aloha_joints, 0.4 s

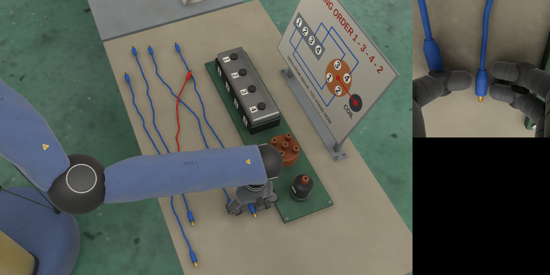R joints -55 44 58 60 -71 -19 85, -75 -1033 4, 0 -2 -100, 38 -93 2, 21, tips 0 -22 158, 15 21 160, -15 21 160. Torso joints 930. Base. Camera -581 -921 1251, 52 2 -85, 3 -100 -1
[-0.953, 0.762, 1.019, 1.045, -1.242, -0.332, 1.485, 0.14, 0.000, -0.022, 0.158, 0.015, 0.021, 0.160, -0.015, 0.021, 0.160, 0.930, 0.000, 0.000, 0.000]

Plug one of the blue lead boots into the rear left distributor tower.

[-0.953, 0.754, 1.021, 1.057, -1.232, -0.337, 1.487, 0.06, 0.000, -0.018, 0.158, 0.015, 0.014, 0.160, -0.015, 0.015, 0.160, 0.930, 0.000, 0.000, 0.000]
